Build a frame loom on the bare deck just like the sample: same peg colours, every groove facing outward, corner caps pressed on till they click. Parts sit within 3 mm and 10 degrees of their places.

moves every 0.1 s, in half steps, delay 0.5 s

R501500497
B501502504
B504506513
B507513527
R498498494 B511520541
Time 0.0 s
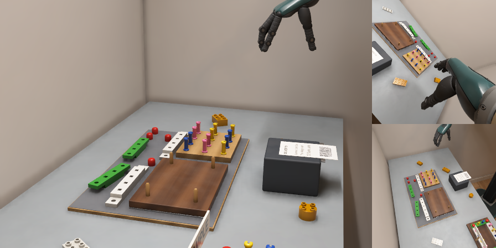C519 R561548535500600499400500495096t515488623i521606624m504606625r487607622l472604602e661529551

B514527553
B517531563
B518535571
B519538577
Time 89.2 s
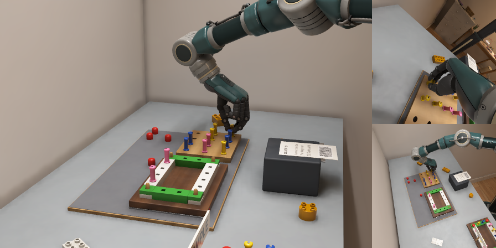C519 R529598532500600500596500471004t515536625i524555626m507555626r490540566l478539559e562519488

R506448493t501504499i499496499m500498499l500500498
R506424493r500500497l500500498
R501422487500488500500r500501498l500501498
R493440473500470500500t502506498i498495498e516462508
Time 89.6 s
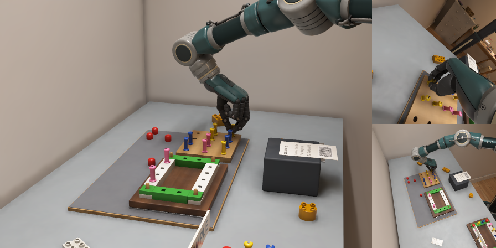C519 R529598532500600500596500471001t514539624i524555625m506554625r490540563l479539557e562519488

R478466453500446500500t502507498r500501499l500501499e508452499
R464486435502422499500r499501498l500501498
R455496423501406502500
R452500420501398502500r500501498
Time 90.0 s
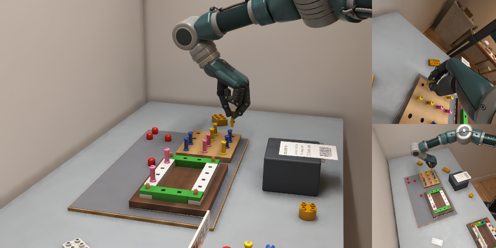C519 R529586532500600500596500471001t514538624i524555626m506554625r490540560l479539554e567515492

R454498420501396502500i499494498r500501499l500501499
R453500418501394502500
R453498418501394502500
R451498419503396501500r500501499
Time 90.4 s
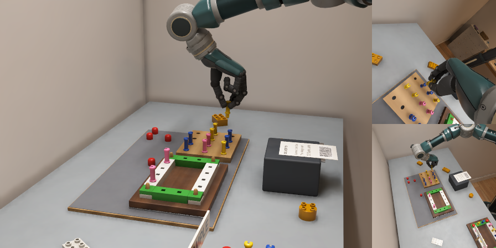C519 R523580522500600500599500514001t514539624i524555625m506554625r490541558l479541552e572506494

R451500419503396503500
R452500420503396503500e510494502
R454500420503396501500e513496505
R454498420503396501500
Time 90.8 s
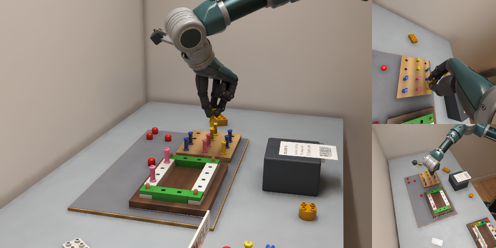C519 R513580506499600500563501578001t514539624i524555625m506554625r490542556l478542551e574501494

R454500420503396501500
R454500420503396501500
R456500425503400501500
R460500434503410501500
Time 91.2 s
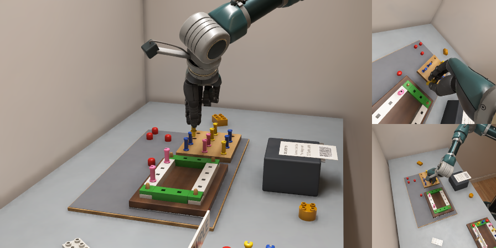C519 R503580489497600501493499600001t514539624i524555625m506554625r490543556l478542551e576499494

R469508452501432502500
R481522471501458502500
R492534486499480503500
R498536496t502505499
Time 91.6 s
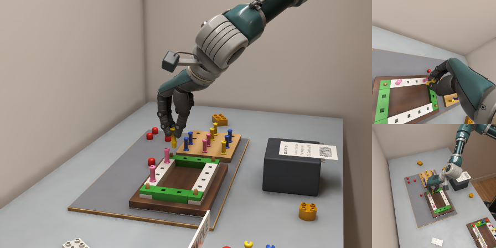C519 R493580473497600501427497569001t514539624i524555625m506554625r490543556l478542551e577498494

R500528500t502504499i499495498m501499500r500500501l500499501
Rr500500502
Rl501499502
hold
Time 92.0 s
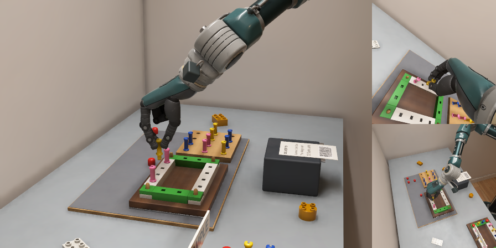C519 R487584464495600502405495531001t514539624i524555625m506554625r490543556l478542551e576498494

hold
hold
hold
R501500502
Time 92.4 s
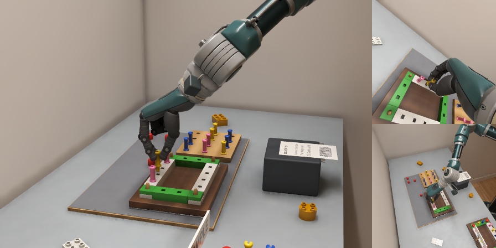C519 R486588464495600501405495531001t514538624i524554625m507554625r490542557l478541552e574499493

R499502503
R499502503
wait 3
R502500499502506499500
R502500499500514500500
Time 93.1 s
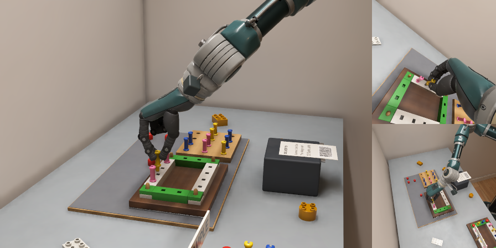C519 R486588464495600501405495531001t514538624i524554625m507554625r490543558l479541553e574499493

R504502498499524498500
R504502498499530498500
R501504497499526498500
R501504497500516500500
R502506499
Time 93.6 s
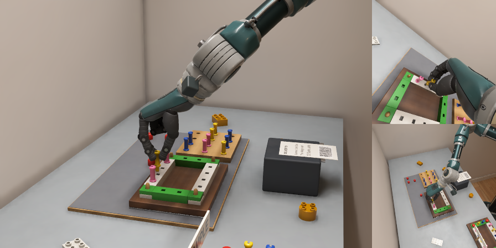C519 R486589464495600501406495534001t514538624i524554625m507554625r490543558l479541553e574500493

R502508499
R502510499
R502510499t503505499i498496499r500499501
R502510499
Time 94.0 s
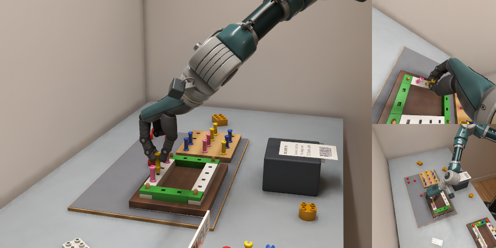C519 R486589464497600501413497550001t514538624i524554625m507554625r490543558l479541553e571502492

R502510499
R504508498
hold
hold
